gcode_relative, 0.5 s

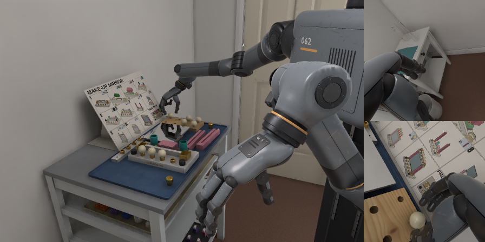R 329 -799 843, 0 0 -100, 98 -21 0, 42, tips 17 17 123, 26 76 125, 6 77 125, -13 40 66. L 453 203 1042, 0 0 -100, -100 0 0, 96, tips 17 13 122, 29 -106 123, 6 -107 125, -18 -107 121. Camera 627 522 1346, -24 -89 -38, -96 28 -4

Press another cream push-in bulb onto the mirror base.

T1 G91 G1 X-0.2 Y0.3 Z-16.8 A0.0 B0.0 C0.0 S8.2
T1 M100 (thumb) -0.1 16.8 -1.2
T1 M100 (index) -1.0 -13.5 0.0
T1 M100 (middle) 0.0 -14.0 -1.8
T1 M100 (ring) 0.0 0.0 -1.1
